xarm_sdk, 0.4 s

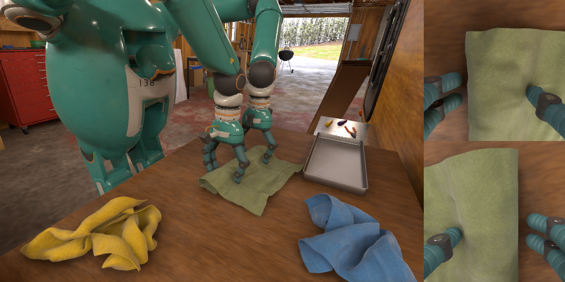R 422 -56 822, 1 0 -100, -98 18 -1, 66, tips 0 -42 146, 12 41 147, -12 41 147. L 448 77 823, 2 -1 -100, 98 -17 3, 65, tips 0 42 145, 12 -41 147, -12 -41 146. Base. Camera 655 -511 1138, -47 78 -41, 85 53 3
right.set_servo_cartesian([421.7, -56.1, 821.9, -179.4, -0.1, -100.2])
right.set_gripper_position(444)
right.move_thumb(0.0, -42.2, 145.8)
right.move_index(11.5, 40.9, 147.0)
right.move_middle(-11.5, 40.6, 147.0)
left.set_servo_cartesian([447.9, 76.5, 822.9, 178.6, 0.3, 80.1])
left.set_gripper_position(441)
left.move_thumb(0.0, 41.7, 145.5)
left.move_index(11.5, -40.8, 146.7)
left.move_middle(-11.5, -40.9, 146.5)
base.move(0.0, 0.0, 0.0)

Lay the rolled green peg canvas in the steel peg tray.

right.set_servo_cartesian([421.1, -56.0, 820.9, -179.8, -0.1, -100.2])
right.set_gripper_position(222)
right.move_thumb(0.0, -25.8, 143.7)
right.move_index(11.5, 26.5, 145.5)
right.move_middle(-11.5, 26.2, 145.4)
left.set_servo_cartesian([447.5, 76.6, 821.2, 178.6, 0.3, 80.1])
left.set_gripper_position(297)
left.move_thumb(0.0, 28.6, 144.4)
left.move_index(11.5, -29.1, 146.2)
left.move_middle(-11.5, -29.1, 145.9)
